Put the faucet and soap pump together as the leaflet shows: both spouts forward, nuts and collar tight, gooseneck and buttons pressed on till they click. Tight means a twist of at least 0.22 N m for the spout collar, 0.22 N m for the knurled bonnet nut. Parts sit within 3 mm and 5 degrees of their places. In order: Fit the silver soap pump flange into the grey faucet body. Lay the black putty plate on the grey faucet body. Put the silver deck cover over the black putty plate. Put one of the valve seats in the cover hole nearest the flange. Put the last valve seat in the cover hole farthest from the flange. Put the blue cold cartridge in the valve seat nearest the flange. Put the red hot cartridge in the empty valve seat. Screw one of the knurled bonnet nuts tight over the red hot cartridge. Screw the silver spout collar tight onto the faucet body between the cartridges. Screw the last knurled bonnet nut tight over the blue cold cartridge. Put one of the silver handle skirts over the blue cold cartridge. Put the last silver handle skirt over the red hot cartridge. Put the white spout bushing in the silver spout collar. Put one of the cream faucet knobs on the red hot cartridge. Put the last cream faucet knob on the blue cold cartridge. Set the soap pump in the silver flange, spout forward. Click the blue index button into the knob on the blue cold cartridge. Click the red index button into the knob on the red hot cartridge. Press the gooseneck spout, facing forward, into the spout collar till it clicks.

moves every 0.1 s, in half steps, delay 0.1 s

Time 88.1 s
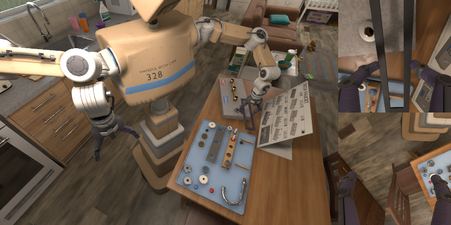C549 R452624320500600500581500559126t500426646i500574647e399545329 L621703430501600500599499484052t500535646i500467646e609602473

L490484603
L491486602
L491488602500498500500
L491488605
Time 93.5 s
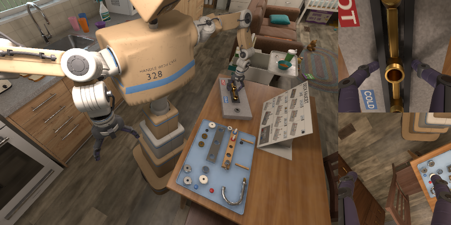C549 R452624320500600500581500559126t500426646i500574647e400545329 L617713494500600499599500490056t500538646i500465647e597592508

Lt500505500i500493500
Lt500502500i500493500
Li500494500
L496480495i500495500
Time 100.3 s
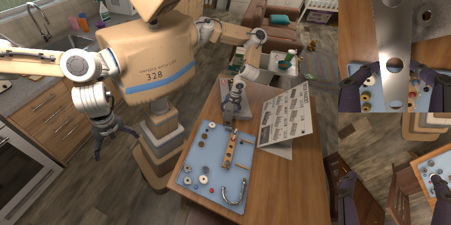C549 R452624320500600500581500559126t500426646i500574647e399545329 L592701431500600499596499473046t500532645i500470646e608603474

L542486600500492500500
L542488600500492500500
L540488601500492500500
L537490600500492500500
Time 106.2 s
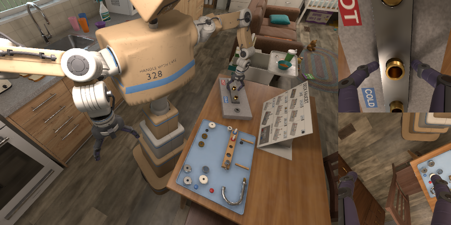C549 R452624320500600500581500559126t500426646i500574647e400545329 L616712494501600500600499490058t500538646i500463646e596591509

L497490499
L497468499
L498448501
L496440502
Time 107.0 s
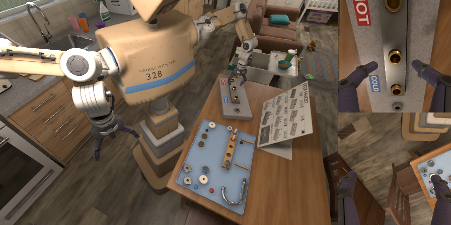C549 R452624320500600500581500559126t500426646i500574647e400545329 L616699494501600500600499490060t500539646i500462646e590585516

hold
Li500499501
Lt500507502i500493502
Lt500517503i500480503
Lt500527502i500472501
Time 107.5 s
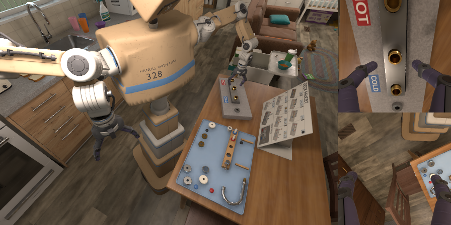C549 R452624320500600500581500559126t500426646i500574647e400545329 L616699494501600500600499490063t500540646i500460647e590585516

Lt500528498i500472498
Li500482497
Lt500510498i500491498
hold
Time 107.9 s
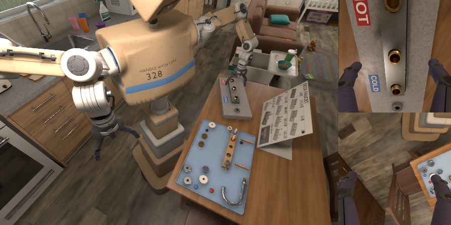C549 R452624320500600500581500559126t500426646i500574647e400545329 L616699494501600500600499490125t500571647i500430648e590585516

Lt500501500
L496496491500502500500t500491500i500508500
L494500465500512500500t500487500i500512500
L492500433500522500500i500511500
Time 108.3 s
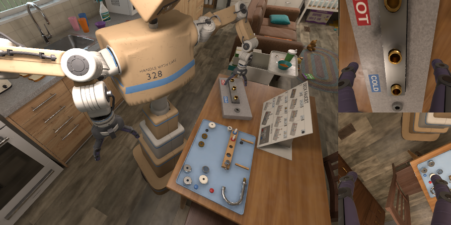C549 R452624320500600500581500559126t500426646i500574647e400545329 L616699493500600500599500490126t500573647i500428647e591585515

L487496400500532500500t500492499i500510499
L486492378500540500500t500494500i500511500
L484490366500544500500t500494500i500511500
L484490366500544500500t500494500i500512500
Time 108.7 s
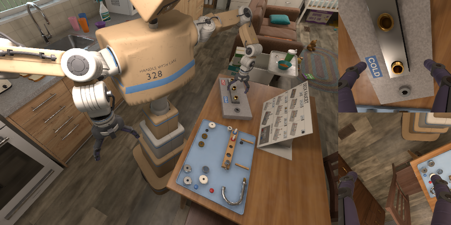C549 R452624320500600500581500559126t500426646i500574647e400545329 L614699472500600500594500467099t500559646i500443647e597590507

L484490366500544500500t500493500i500511497
L485492367500544500500t500493500i500511493e538528390
L483494364500544500500t500492500i500512487e532524378
L486496369502542499500t500492498i500512486e520520372
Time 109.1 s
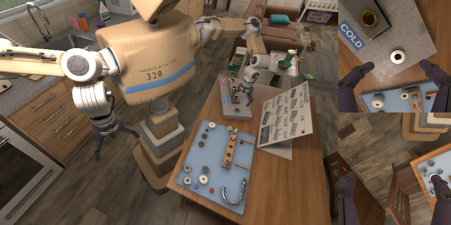C549 R452624320500600500581500559126t500426646i500574647e400545329 L611698442500600499578500437077t500551646i500458644e606597487

L484500366500544500500t500492495i500511491
L484504366499544498500t500492492i500510496
L484512366499544498500t500490489i500503499
L484522370499542498500t500489488i500505499
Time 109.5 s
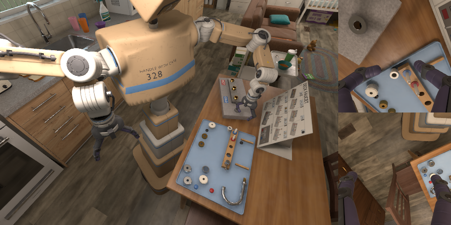C549 R452624320500600500581500559126t500426646i500574647e399545329 L609699413500600500553500415052t500541642i500472631e609602459

L486540380499540498500t500491492
L489552399497534499500t500493496
L492556437497520499500t500495499i500501500
L495550471499510498500t500502503i500501500
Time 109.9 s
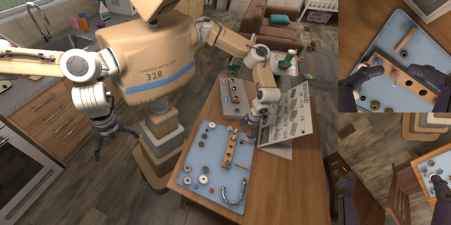C549 R452624319500600500581500559126t500426646i500574647e399545329 L606707387499600501526501404035t500528630i500476630e598608431

L501526493t500501501i500500501
L501506502t500497499i500500501
Li500499500
hold
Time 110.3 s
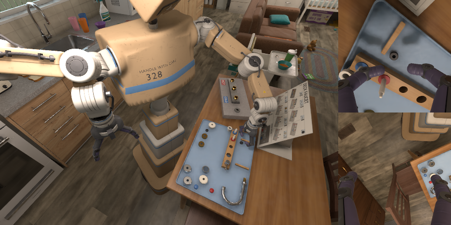C549 R452624320500600500581500559126t500426646i500574647e399545329 L605714382500600501522501402034t500527631i500477631e592612424

Lt500499500
hold
L500498504
L499500507i500501500
hold
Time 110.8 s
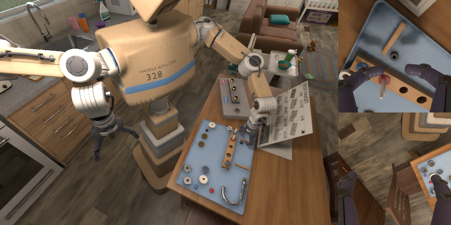C549 R452624319500600500581500559126t500426646i500574647e399545329 L606714382500600500522500402032t500524630i500476631e592613425

hold
L499514503
L499530503
L499532503
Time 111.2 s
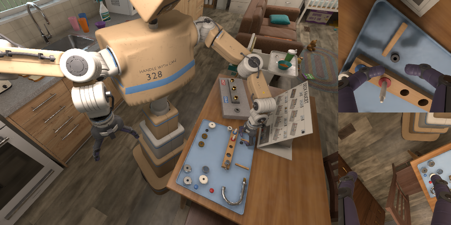C549 R452624320500600500581500559126t500426646i500574647e399545329 L606717383500600500522500402031t500524630i500477631e592614424

L498524501
L499522503
L500520504
L497510504
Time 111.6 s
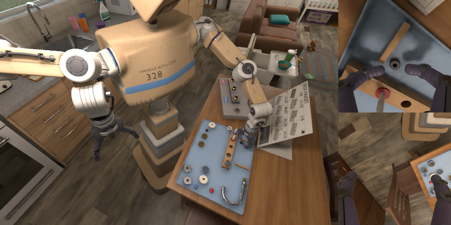C549 R452624319500600500581500559126t500426646i500574647e399545329 L606724383499600501522501402031t500524630i500477631e586619421

hold
L497498504
Lt500495500i500505500
hold
hold
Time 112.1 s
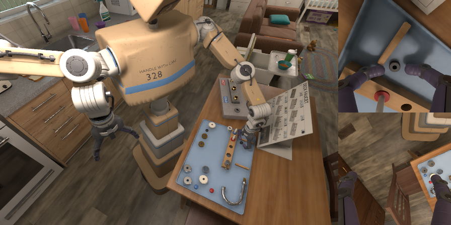C549 R452624319500600500581500559126t500426646i500574647e399545329 L606724383500600501522501402029t500523630i500477630e584620420

Lt500497500i500505500
Li500505500
Lt500497500i500505500
Lt500497500i500505501
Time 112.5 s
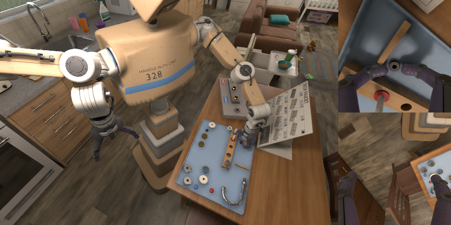C549 R452624319500600500581500559126t500426646i500574647e399545329 L606725382500600500522500402019t500518630i500483630e584620420

Lt500497500i500505501
Lt500496499i500505500
Lt500500499i500501499
Lt500499498i500504497
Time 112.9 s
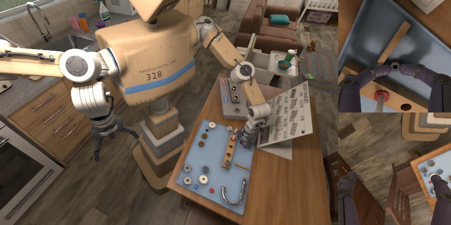C549 R452624319500600500581500559126t500426646i500574647e399545329 L606724382500600500522500402012t500515630i500487631e584620420

Lt500497498i500506497
Li500507497
Lt500496499
Lt500498502i500501503
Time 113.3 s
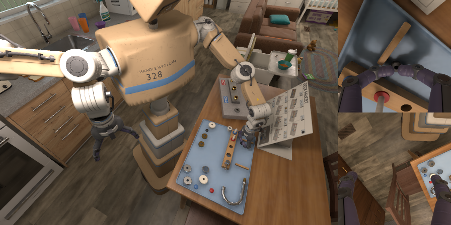C549 R452624319500600500581500559126t500426646i500574647e399545329 L606725382500600500522500402002t500512628i500493628e584620420

Lt500497502i500501503
Lt500497502
Lt500496501
Lt500496500
Lt500499499i500503498
Lt500497497i500507496
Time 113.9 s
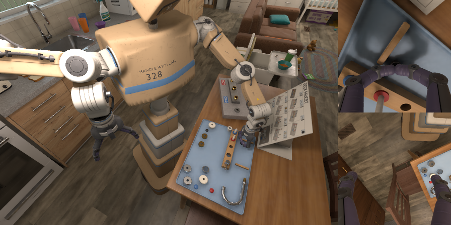C549 R452624319500600500581500559126t500426646i500574647e399545329 L606724382500600500522500402000t500507630i500494631e584620420

Lt500496497i500510495
hold
Li500508496
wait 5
L496496506
hold
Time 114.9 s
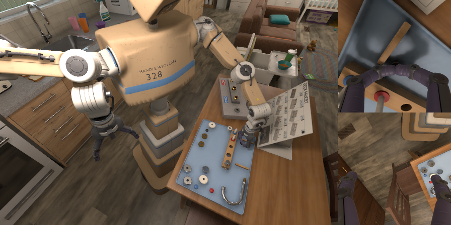C549 R452624319500600500581500559126t500426646i500574647e399545329 L606725382500600500522500402000t500508630i500496630e584620420

hold
hold
L497492504t500497497i500506496
L497486504t500504500i500496499
Lt500512501i500486500
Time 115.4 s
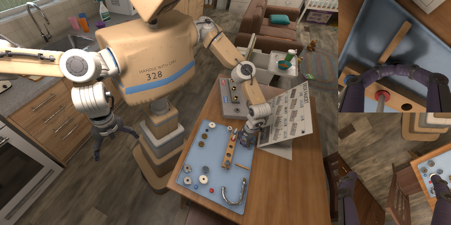C549 R452624319500600500581500559126t500426646i500574647e399545329 L606724383500600500522500402000t500508630i500496630e585620421

Lt500514502i500482501
hold
Lt500505500
Li500497500
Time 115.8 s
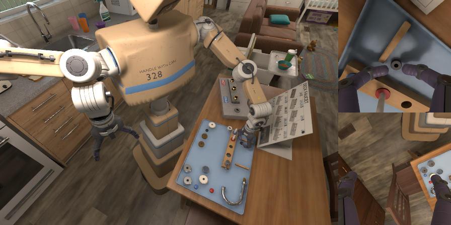C549 R452624319500600500581500559126t500426646i500574647e399545329 L606723383500600500522500402024t500521631i500481631e586619421

Lt500500499
hold
L498496501500498500500
L497498499
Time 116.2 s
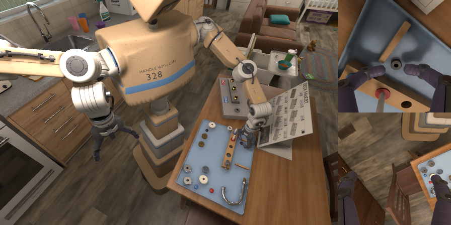C549 R452624319500600500581500559126t500426646i500574647e399545329 L606723383500600500522500402028t500522630i500478631e586619421

L498504501
L499508503497500499500
hold
hold
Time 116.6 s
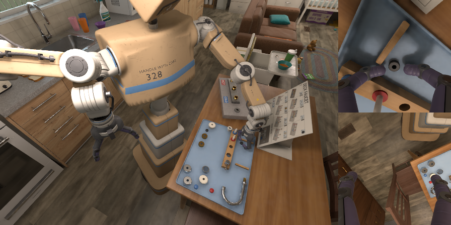C549 R452624319500600500581500559126t500426646i500574647e399545329 L606725382500600500523500403027t500522630i500478630e583621420

hold
Lt500495500i500505500
hold
L497498504
Lt500497500i500505500
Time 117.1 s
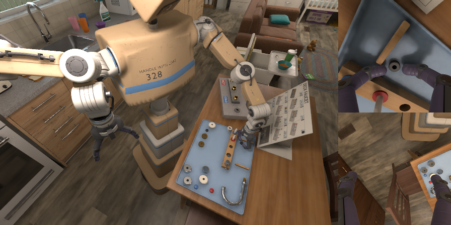C549 R452624319500600500581500559126t500426646i500574647e399545329 L606725382500600500523500403021t500519630i500481630e584621420

Li500505500
Lt500497500
Lt500497500i500505500
Lt500500499i500502499
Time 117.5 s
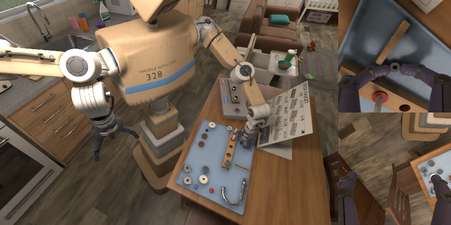C549 R452624319500600500581500559126t500426646i500574647e399545329 L606725382500600500523499403014t500516630i500486631e583621420

Lt500498498i500505497
Lt500496497i500508495
Lt500495497
Lt500494497i500508496
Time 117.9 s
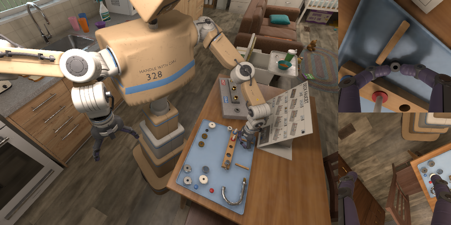C549 R452624319500600500581500559126t500426646i500574647e399545329 L606725382500600499523499403013t500516630i500487630e583621420

hold
hold
L498470505
L499444507
L500438518
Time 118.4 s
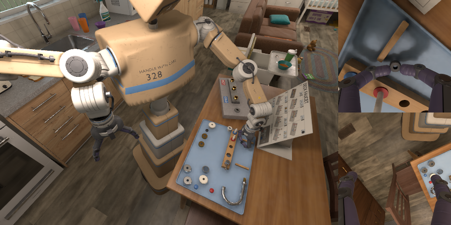C549 R452624319500600500581500559126t500426646i500574647e399545329 L606721382500600499523499403013t500516630i500486630e586619421

L500442533
L503454561501502502500
L505464589
L506472599501502502500
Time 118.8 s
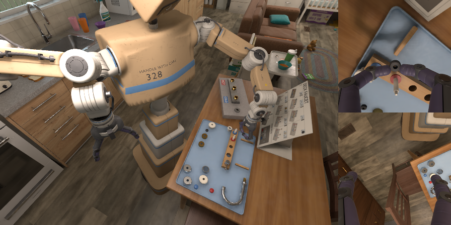C549 R452624319500600500581500559126t500426646i500574647e399545329 L606710391501600499522499402013t500516630i500487630e599610434

L508476603501504502500
L506480604
L506482604501502502500
L506484604501504502500
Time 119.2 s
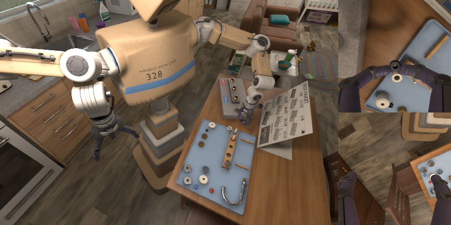C549 R452624320500600500581500559126t500426646i500574647e399545329 L608706414501600499520499402013t500516630i500487630e607605456

L507486601
L506488604501502502500
L505490602501502502500
L507490601500504500500
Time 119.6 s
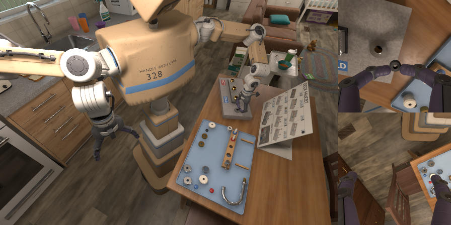C549 R452624320500600500581500559126t500426646i500574647e399545329 L609703436500600499518499402013t500516630i500486630e608601477

L507492601
L506494604503502501500
L506498599503502501500
L504506578500502500500
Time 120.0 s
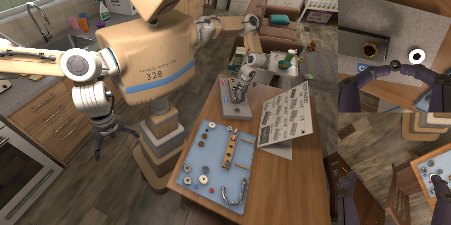C549 R452624320500600500581500559126t500426646i500574647e399545329 L611702458500600500516500401013t500516630i500487630e603596496

L502510555
L501506529500502500500
hold
hold
